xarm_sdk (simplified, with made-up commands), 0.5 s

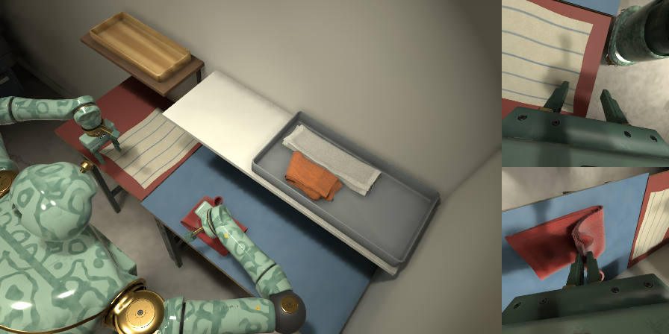R 448 -118 871, 27 40 -87, -4 91 41, 7. L 409 306 881, -2 -16 -99, -100 2 1, 60. Base. Camera 96 -479 1960, 45 29 -84, 60 -80 5
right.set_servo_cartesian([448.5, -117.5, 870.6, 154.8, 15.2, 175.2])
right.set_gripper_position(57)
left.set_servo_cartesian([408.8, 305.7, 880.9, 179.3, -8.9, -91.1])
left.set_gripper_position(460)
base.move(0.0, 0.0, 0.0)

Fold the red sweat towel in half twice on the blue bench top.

right.set_servo_cartesian([449.5, -133.2, 867.6, 152.4, 15.0, 174.4])
right.set_gripper_position(3)
left.set_servo_cartesian([409.0, 306.3, 880.6, 179.3, -8.9, -91.1])
